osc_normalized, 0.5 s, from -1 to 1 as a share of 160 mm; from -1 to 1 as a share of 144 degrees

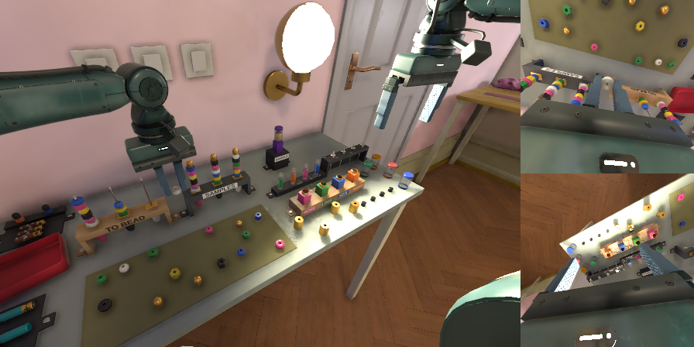R 439 -445 1031, 0 0 -100, 0 100 0, 110. L 510 43 909, 0 -2 -100, -24 97 -2, 21. Base. Camera 113 -26 1208, 77 -24 -59, -30 -96 0

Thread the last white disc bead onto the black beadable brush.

[0.000, 0.000, 0.000, 0.000, 0.000, 0.000, -1.00, 0.186, 0.654, 0.238, 0.002, -0.002, 0.003, 1.00, 0.000, 0.000, 0.000]
